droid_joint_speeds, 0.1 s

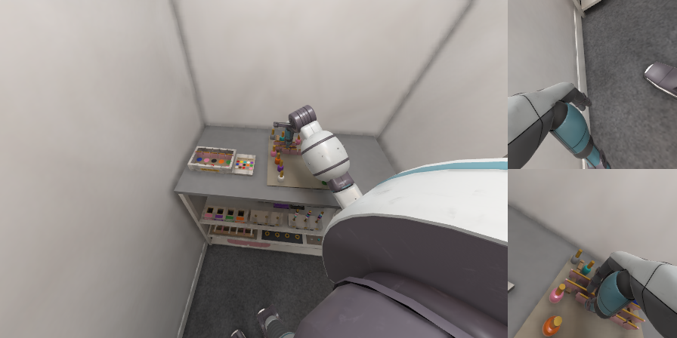R joints 16 34 12 107 13 -88 34, 607 -563 955, 1 0 -100, 77 -64 1, 12, tips 22 42 154, 30 74 155, 6 74 154. L joints -10 11 -4 49 1 -23 -5, 78 366 272, -48 25 -84, -86 9 51, 119, tips 22 14 152, 30 -130 154, 6 -130 154. Torso joints 562. Base. Head -32 49. Camera 103 -41 1540, 56 -35 -75, -52 -85 0

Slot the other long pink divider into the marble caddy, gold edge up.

[-0.22, 0.12, 0.28, -0.14, 0.21, 0.21, -0.21, 0.90, 0.000, 0.000, 0.000, 0.000, 0.000, 0.000, 0.000, 0.000, 0.000, 0.00, 0.00, 0.00, 0.00, 0.00, 0.00, 0.00, 0.00, 0.000, 0.000, 0.000, 0.000, 0.000, 0.000, 0.000, 0.000, 0.000, 0.000, 0.000, 0.000, 0.00, 0.00, 0.00]
